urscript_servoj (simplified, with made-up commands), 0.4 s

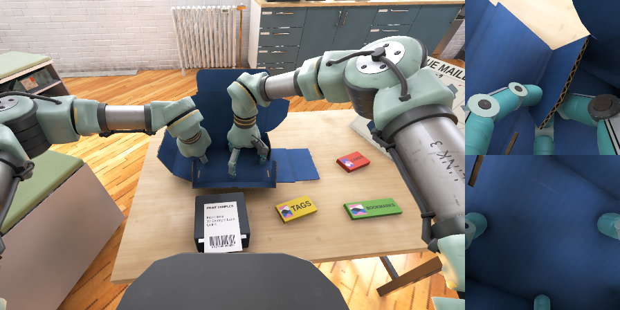R joints 105 5 -128 70 -81 75 122, 572 -31 798, -1 0 -100, -1 100 0, 111, tips 0 -63 147, 54 31 147, -56 32 146. L joints 93 28 -101 102 -140 85 25, 590 106 812, 44 -3 -90, 78 -49 39, 0, tips 0 8 145, 9 -3 145, -6 -1 144. Torso joints 243. Base. Head 0 44. Camera 106 1 1282, 71 0 -70, 0 -100 0
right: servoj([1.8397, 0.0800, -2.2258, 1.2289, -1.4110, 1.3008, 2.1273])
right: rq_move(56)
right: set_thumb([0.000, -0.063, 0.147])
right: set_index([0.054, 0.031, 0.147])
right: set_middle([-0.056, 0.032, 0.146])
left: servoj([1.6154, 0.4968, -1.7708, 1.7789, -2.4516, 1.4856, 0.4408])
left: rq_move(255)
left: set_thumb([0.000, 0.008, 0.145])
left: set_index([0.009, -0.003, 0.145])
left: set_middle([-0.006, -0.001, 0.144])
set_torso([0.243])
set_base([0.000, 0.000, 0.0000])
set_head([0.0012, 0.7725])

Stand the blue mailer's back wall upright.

right: servoj([1.8804, 0.2632, -2.0870, 1.3403, -1.3412, 1.2371, 1.9299])
right: rq_move(119)
right: set_thumb([0.000, -0.052, 0.147])
right: set_index([0.036, 0.021, 0.147])
right: set_middle([-0.037, 0.022, 0.146])
left: servoj([1.6088, 0.4979, -1.7725, 1.7772, -2.4546, 1.4800, 0.4427])
left: set_thumb([0.001, -0.003, 0.139])
left: set_index([-0.012, 0.002, 0.133])
left: set_middle([0.008, 0.005, 0.135])
set_base([0.000, 0.000, -0.0003])
set_head([-0.0014, 0.7722])
